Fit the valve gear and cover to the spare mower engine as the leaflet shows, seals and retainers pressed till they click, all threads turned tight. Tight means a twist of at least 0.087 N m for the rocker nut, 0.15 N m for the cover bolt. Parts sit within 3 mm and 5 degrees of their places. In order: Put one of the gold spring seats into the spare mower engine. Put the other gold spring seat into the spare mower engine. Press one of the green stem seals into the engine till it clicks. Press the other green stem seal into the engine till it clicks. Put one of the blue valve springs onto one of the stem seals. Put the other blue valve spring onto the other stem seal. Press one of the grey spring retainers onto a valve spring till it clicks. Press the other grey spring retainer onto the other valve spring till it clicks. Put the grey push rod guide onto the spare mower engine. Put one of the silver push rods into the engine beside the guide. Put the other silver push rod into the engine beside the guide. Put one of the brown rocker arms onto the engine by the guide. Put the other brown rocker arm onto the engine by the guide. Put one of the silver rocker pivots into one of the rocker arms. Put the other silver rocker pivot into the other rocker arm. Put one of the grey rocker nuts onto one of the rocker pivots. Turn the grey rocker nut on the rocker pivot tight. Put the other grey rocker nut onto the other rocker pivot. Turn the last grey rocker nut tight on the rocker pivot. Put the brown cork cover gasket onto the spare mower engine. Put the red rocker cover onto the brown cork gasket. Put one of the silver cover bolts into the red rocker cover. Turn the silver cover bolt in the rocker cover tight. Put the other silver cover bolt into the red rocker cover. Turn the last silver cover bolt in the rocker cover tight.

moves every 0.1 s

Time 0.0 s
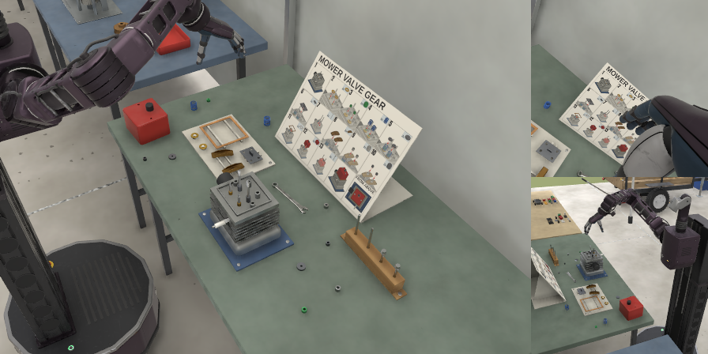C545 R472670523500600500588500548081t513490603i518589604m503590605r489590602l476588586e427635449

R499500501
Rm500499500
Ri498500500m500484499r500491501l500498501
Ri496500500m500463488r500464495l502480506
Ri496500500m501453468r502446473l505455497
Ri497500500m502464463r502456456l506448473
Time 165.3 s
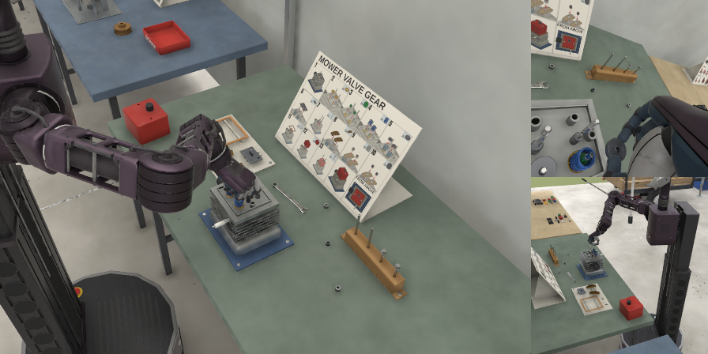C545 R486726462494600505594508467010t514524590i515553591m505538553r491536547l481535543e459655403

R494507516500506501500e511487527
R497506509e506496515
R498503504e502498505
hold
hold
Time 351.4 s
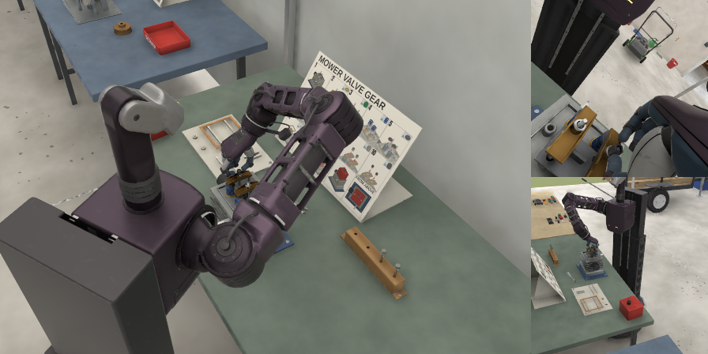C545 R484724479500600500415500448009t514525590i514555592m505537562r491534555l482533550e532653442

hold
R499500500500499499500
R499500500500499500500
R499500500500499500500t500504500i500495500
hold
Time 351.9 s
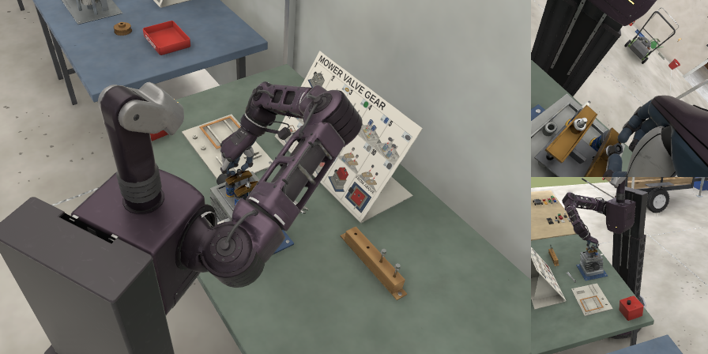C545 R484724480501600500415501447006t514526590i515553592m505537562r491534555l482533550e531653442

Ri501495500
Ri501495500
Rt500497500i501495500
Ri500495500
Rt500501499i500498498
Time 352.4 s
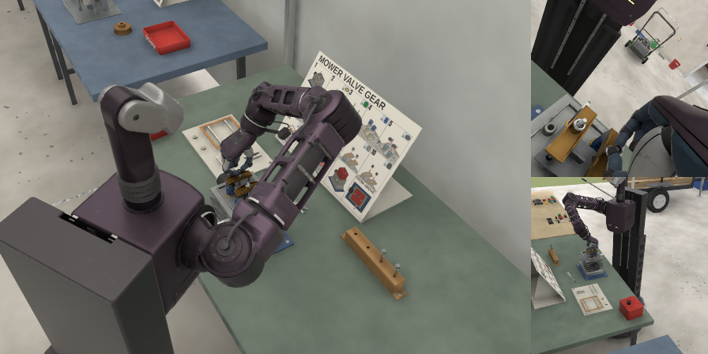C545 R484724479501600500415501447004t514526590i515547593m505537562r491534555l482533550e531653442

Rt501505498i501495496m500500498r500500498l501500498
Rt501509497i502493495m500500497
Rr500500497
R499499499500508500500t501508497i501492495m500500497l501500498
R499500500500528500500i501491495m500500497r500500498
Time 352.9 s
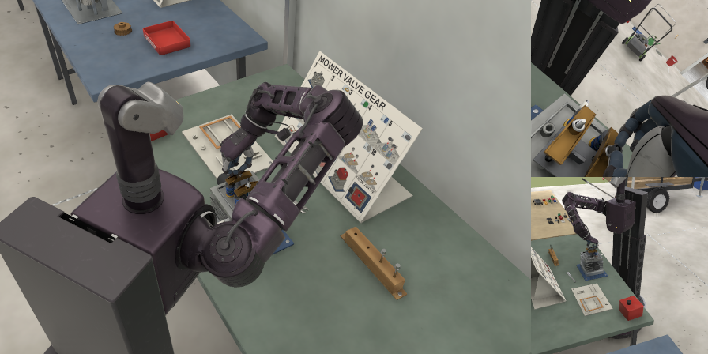C545 R484724480501600500412501453001t515528590i516547591m505537559r492534552l483533547e531653442

R500499500501547500500r500500498l500500498
R500499500501556500500m500500497r500500498l500500498
R500499499501558500500r500500498
R500499499500558501500
R500499499501552501500m500500498r500501498l500501498
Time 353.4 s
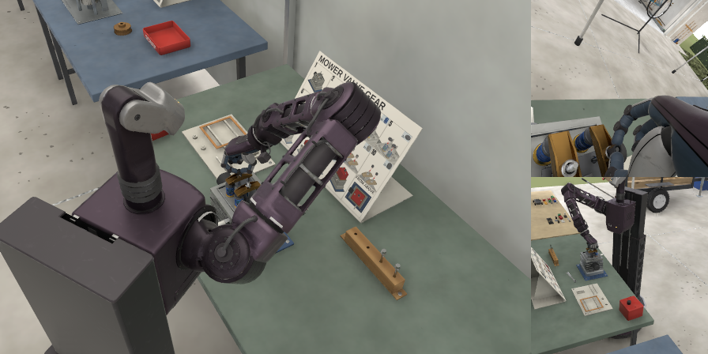C545 R485724480500600500409500542001t513528590i520546592m505537555r492534550l482533545e535640430

R499499498501535500500
R499499498500520499500
R498500499500512500500t504509496m500501499r500501499l500501499
R498500499500510500500
R498499499500510500500
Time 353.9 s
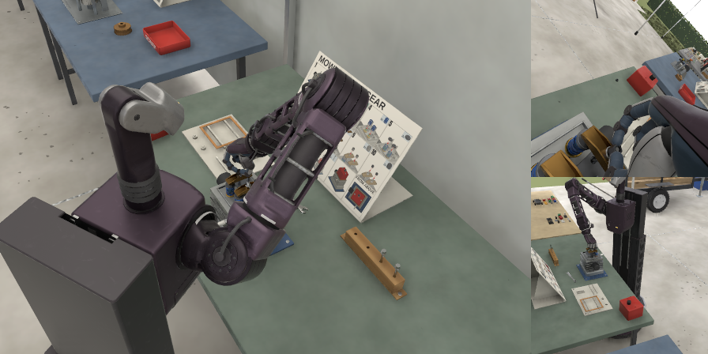C545 R485724480500600500427500569001t514528590i520546592m505538553r492535548l482535543e529632428

R497499499500510500500
R497499499500510500500r500501499
R498500498500510499500e495496499
R498500498500510499500
R498500498500511499500
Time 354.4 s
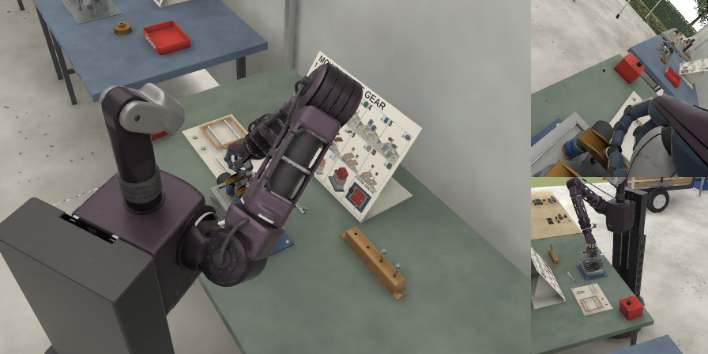C545 R485724480500600501441500580001t514528590i520546592m505538553r492536547l482535543e526630428

R498500498499513499500t504509495
R498499499500528500500
R497499499501544500500e503508506
R497500499501555500500e510521514
R498500498500558500500e506527523
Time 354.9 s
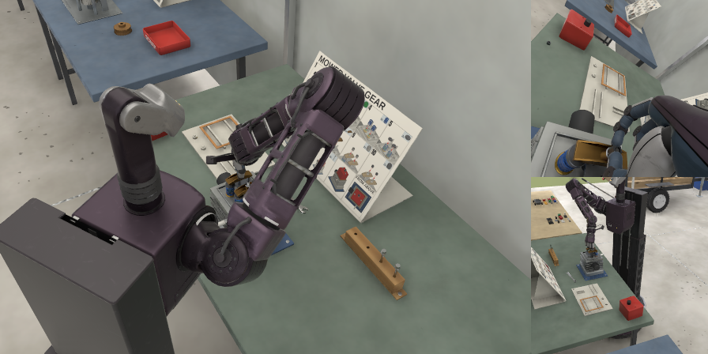C545 R486724480500600501500499600002t515528590i520545591m505538553r492536547l482535543e527632430

R498500498499558500500e493525529
R497500498500558500500
R497500498500557500500e457498526
R496500499500558499500e448491522
R496499499500558499500e459502521
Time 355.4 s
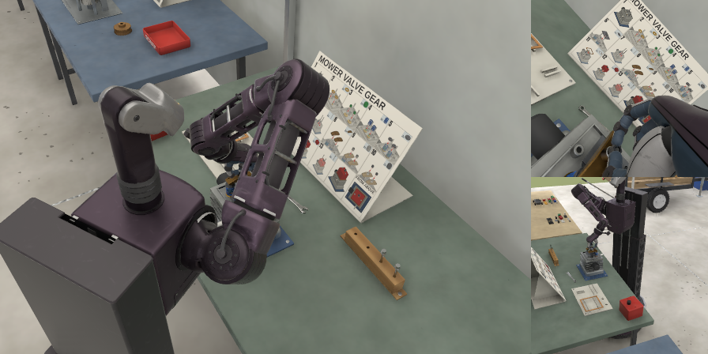C545 R486724479501600500583499556002t515528590i520546592m505538553r492536547l482535543e514637443

R496499500501558500500e466505517
R497500500501558500500e463501513
R497500500501559500500e458497509
R497500501500559500500e461498506
R497500501501554501500t502507497e467500505
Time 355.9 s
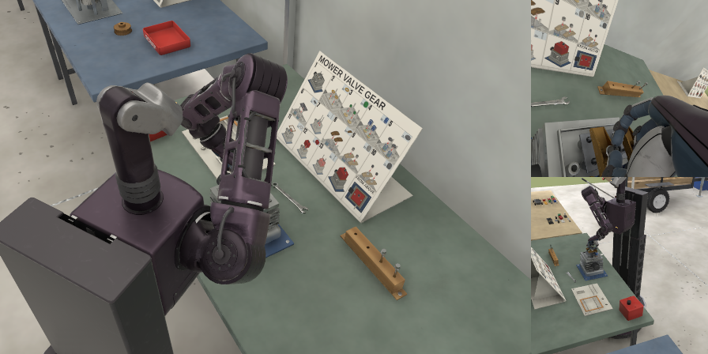C545 R485724478501600500593499462002t515528590i520546592m505538553r492536547l482535543e497637448

R497499502501536500500t501502499i499497499
R498499502501516500500t500499500i500501500
Rt500496500i501503500
Rt500494500i501505499
Ri498508499m500499504r500499504l500500502
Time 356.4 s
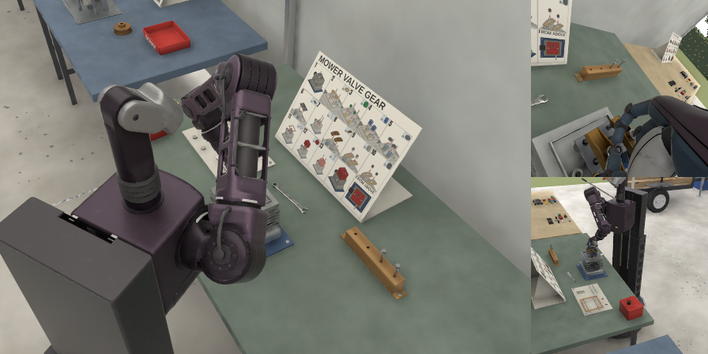C545 R485724479501600500582500442006t515525590i521549592m505538553r492536547l482535543e492638449

Rt499499501i497506500m500500505r500499503l500499503
Ri496503500m500500505r500498506l500498505
R499500499500496500500i497501500m500500505r500500503
R500500499499478500500t500501500i498500500m500499504r500500503l500500502e509499498
R501500499499458500500i498500500m500499503r500500502l501500501e522499496
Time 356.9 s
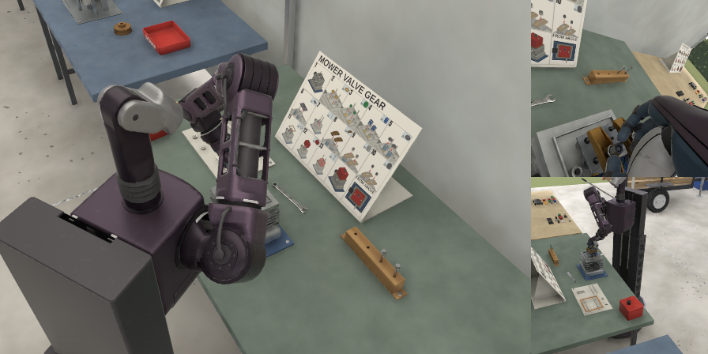C545 R484724478501600500591499458010t515524591i516555592m505537561r492535553l482533548e493637449

R501500500499445500500r500499503l501500501e533501495
R501500500500442500500m500500501r500500502e538503494
R500500501500443500500r500500501l500500502e541504492
R500500502500443500500l500500501e531495487
R499500502500443500500
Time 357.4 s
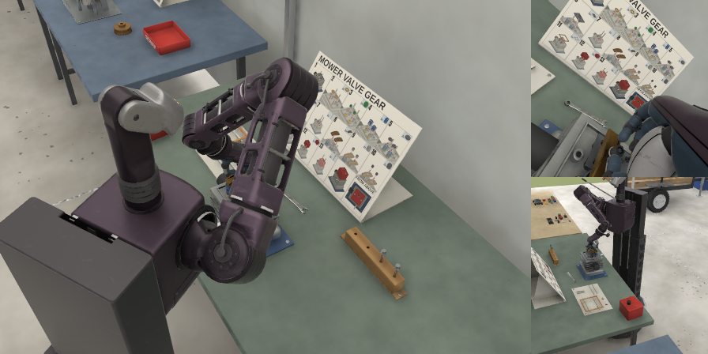C545 R485724479501600500586500552009t515524590i515555592m505536562r492534555l482533550e510638445

R499499500500443500500
R499499500500443500500e552510477
R500499501500442500500e563524474
R500500502500443500500
R500500502500443500500
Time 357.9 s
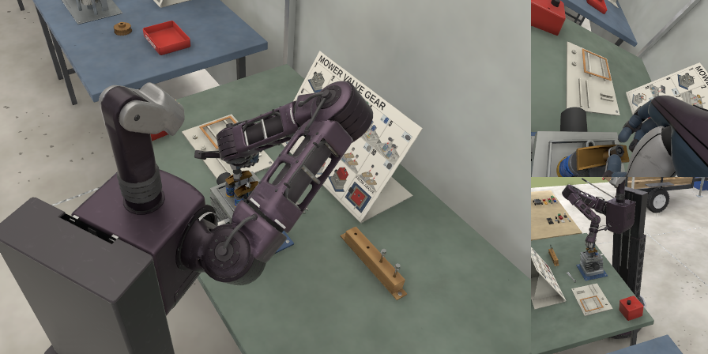C545 R485724479501600500505500600009t515524590i515555592m505536562r492534555l482533550e533642434

R499501501499443500500e524498472
R498500501499446500500
R499499501500460501500
R499498502500475501500
R499499501500485501500
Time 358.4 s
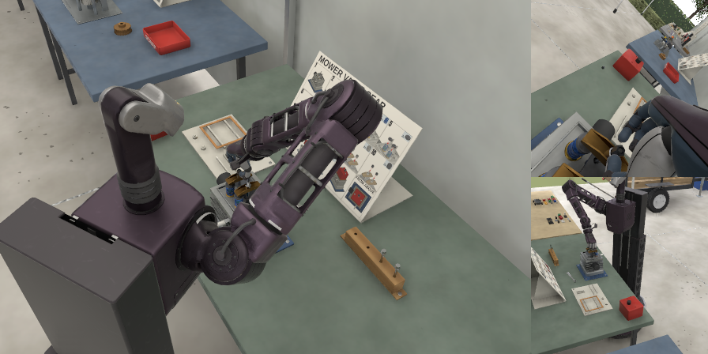C545 R485724479501600500442501581009t515524590i515555592m505536562r492534555l482533550e535636427

R498500499499488500500e475480506
R499500503501489500500e489493504
R500500504501489499500e519517498
R500500502500487500500e539536494
R500500498499486500500
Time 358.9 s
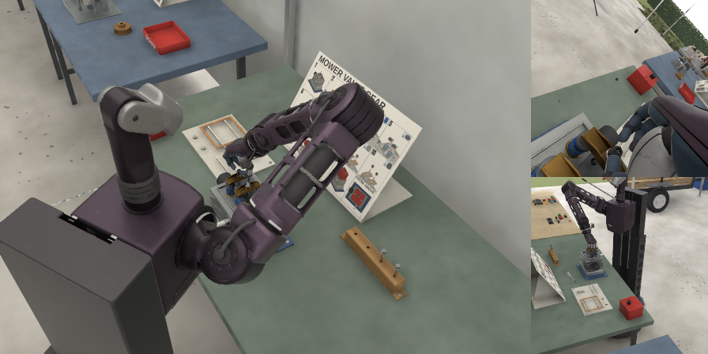C545 R485724480501600500425500566009t515524591i515555592m505536562r492534555l482533550e536638427

R499500499499486500500
R497500500500475499500
R497500500500461500500
R499500499499449500500e513558514
R499500499499444500500
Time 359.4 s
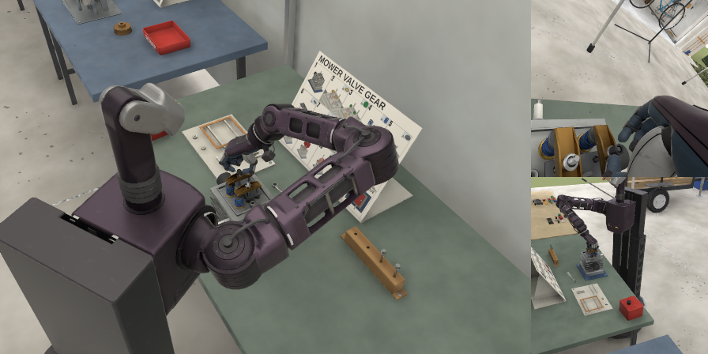C545 R485724480501600500401501514009t515524590i515555592m505536562r492534555l482533550e548662429

R497499500500455500500e488523523
R496500500500476501500
R498500499
hold
hold
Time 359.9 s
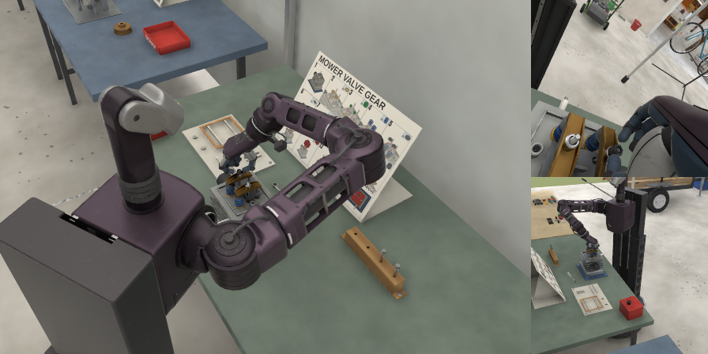C545 R484724480500600500401500483009t515524590i515555592m505536562r492534555l482533550e545669435

R498500500500479499500
R498500499500460499500e478503524
R497499500500465500500
hold
R499500499500497499500
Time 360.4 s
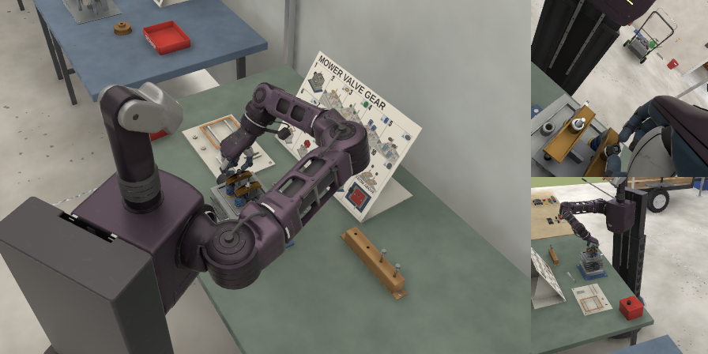C545 R484724480500600500415500447009t515524590i515555592m505536562r492534555l482533550e539670441

hold
hold
R499500499500496500500e496495503
R500500499499493500500t500505500i501495500e493492505
R499500499500494500500
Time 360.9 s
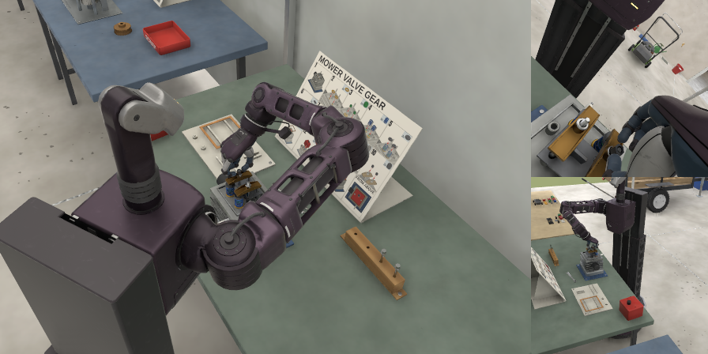C545 R484724479500600500418500443008t515525591i515554592m505536562r492534555l482533550e538668442

R499500500500497500500i501495500
Rt499500500i500495500
Rt500497500i500495500
Ri500499499
Rt501502498i501497497m500500499r500500499
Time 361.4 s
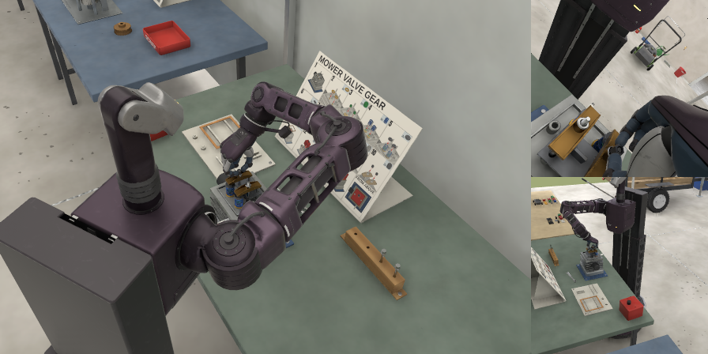C545 R484724479500600500419500441004t515526591i515548592m505536562r492534555l482533550e537668442

Rt500506497i501495496m500500497r500500497l500500498
Rt500508496i501493496
Rm500500497l501500498
R499499500500504499500t501507498i502492496m500500497r500500498l501500498
R499500500500522499500i502491496r499500498e512494487
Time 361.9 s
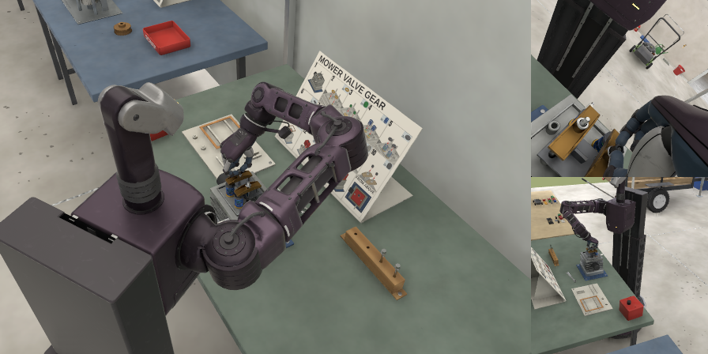C545 R484724479500600500418500442001t515529589i516548591m505537558r492534552l483533547e538668442

R500500500501543500500m500500497r499500498l500500498
R501500500501556500500r500500498l500500498e526480466
R501500500501559500500t501507497m500500498r500500498
R500500500501560500500m500500498r500501498l500500498e506457472
R500500500501556501500
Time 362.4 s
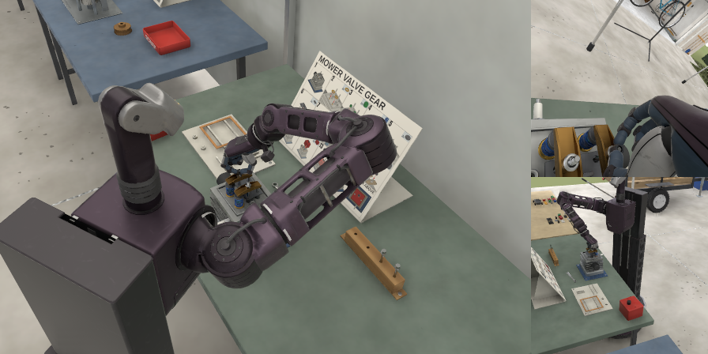C545 R485724480502600500406501534000t515529590i517547592m505537554r492534549l482533544e546656429

R500499499501540501500
R500499499500523501500m500501499r500501498l500501499
R499500499500513500500
R499500499500510500500
R499500499500509499500
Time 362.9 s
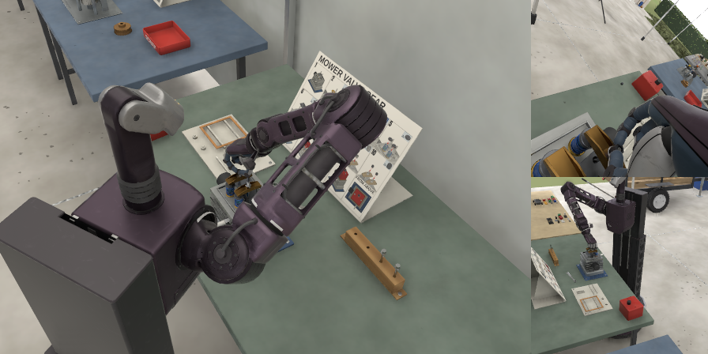C545 R485724480500600500423500564001t515529590i517547592m505538553r492536547l482534543e538639427

R499500499500509499500
R500500500500510499500
R499500498499509500500
R488505488494503502500e517517500
R492503493497506501500e541537494
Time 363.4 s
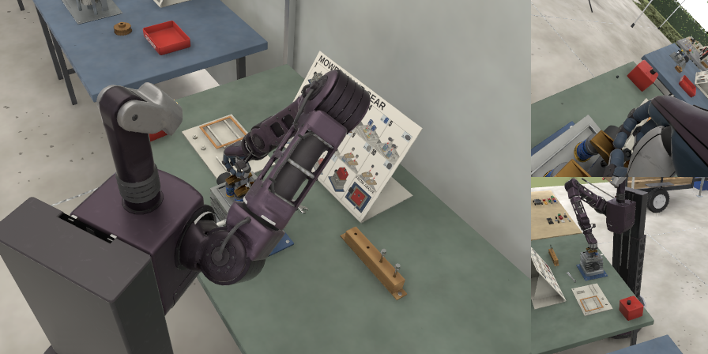C545 R482725477499600495430503572000t515532588i517542589m505538553r492536547l482534543e530633428

R505498505503513498500t501507497i500493497r500501500l500501500e563568486
R510495511506517498500t501505498e547556487
R507497505503526499500t500502502i499501502m500499509r500498509l501499507e526542495
R503499504501540498500t499500501r500498508e506524508
R503500505501552500500t499503499i499498499m500500505r500499505l500499504e493515519
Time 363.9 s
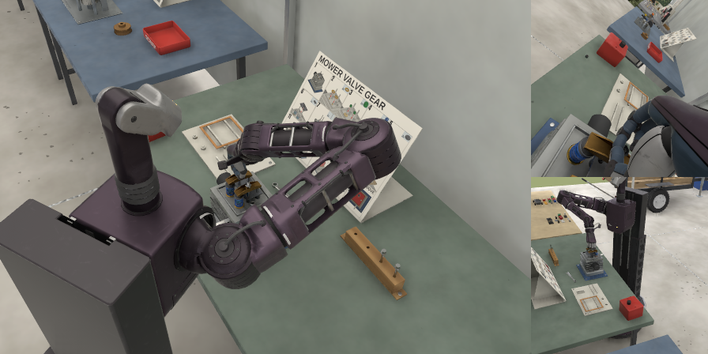C545 R484724478501600499469501595000t515533590i517542590m505536561r492534554l482533549e548655426

R504500504501558500500t500505496i500495496m500500498r500500498l500500498e476496529
R505500502501559500500m500500497l500500498e457472534
R505500501500559500500t501509496i501493496m500500497l501500498e438454533
R504500500500559499500i499495497m500500497r500500498l501501498e424447527
R504500500500561499500r500500498e420453519
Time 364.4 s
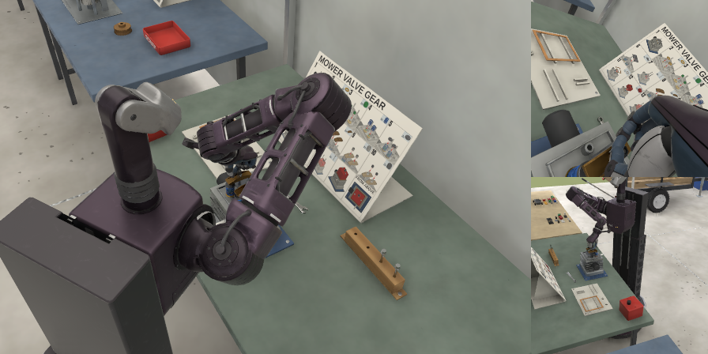C545 R484724479499600500553500585000t515533590i517540591m505537557r492534551l483533546e526643441

R506500498500561499500i501493496m500500497r500500498l500500498e442481518
R506500495500560499500t501509496r500500498l500500498e461500517
R505501494499560500500i502493495m500500498r500501498e465502514
R503501492499559499500t501510495m500501498e460497509
R502501492500559499500l500501499e461496506
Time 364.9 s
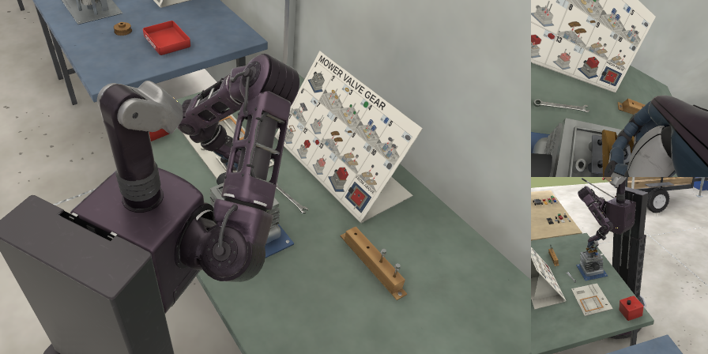C545 R485724480501600500600499490000t515533590i516540591m505537553r492535548l482534543e502638448

R500501491500559500500r499501499e464498505
R499501492501547500500t500508496i501495496m500500501r499500500l500501500e473499503
R497500492501525500500t500501498i500504498r500500503l500500502e485500502
Rt499494500i498512501m500498506r500498504l501498506e495500500
R497500493t499492501i498514501m500501507r500499506l500499504
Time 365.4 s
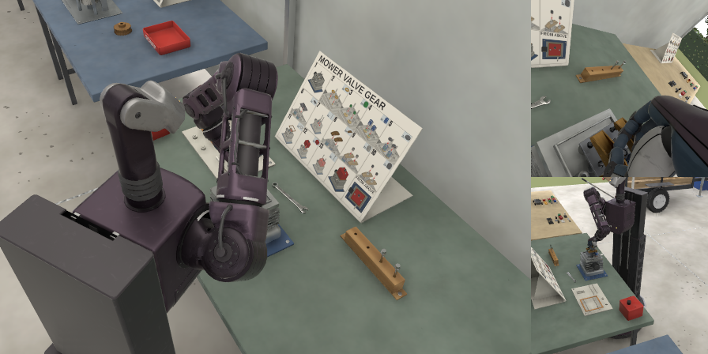C545 R485724480501600500581499442000t515530590i517543589m505536556r492534551l482533547e492638449

Rt499492501i498515502m500501506
Rt500495500i498512502m500500502l500500501
Ri499503501m500499503r500500502l500500501
Ri500499500l500500501
R501501501499487500500t500501500l500500501e506499499
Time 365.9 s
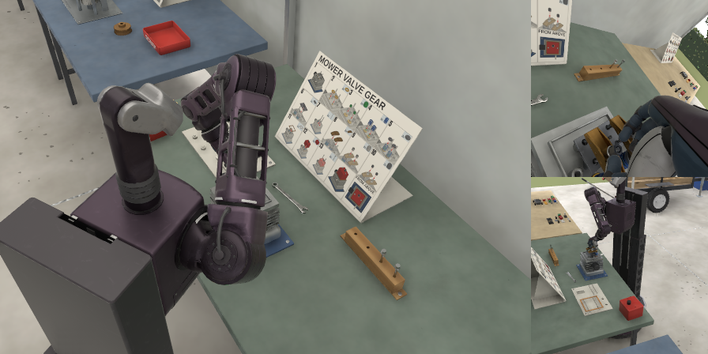C545 R485724478501600500582499442010t515524590i514556592m505536562r492534555l482533549e492638449

R501500499499465500500e518499497
R501500499499449500500i500499500e529500496
R500500500500443501500l500500501e536502494
R500500501500442501500e541505493
R500500501500442500500
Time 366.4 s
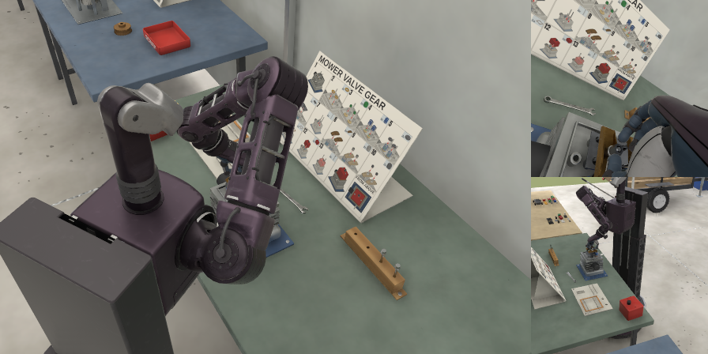C545 R485724478500600499597500525008t515525590i515554592m505537562r492534556l482533550e506638447

R500499501500442500500l501499500e526489483
R499499501500442500500
R499499500500442500500e545502478
R499500500500443500500e564524477
R501500501500443500500
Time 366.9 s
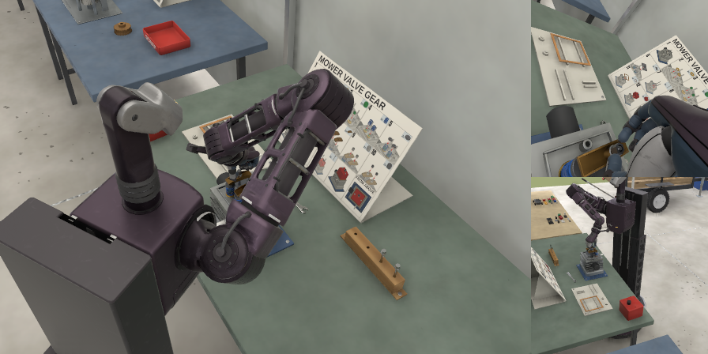C545 R485724479501600499532500595008t515525590i515554592m505537562r492534556l482532550e525639438

R501500502500443501500
R499500502499443500500
R497501501499443500500e511490478
R498500502500453501500
R499498502500470501500
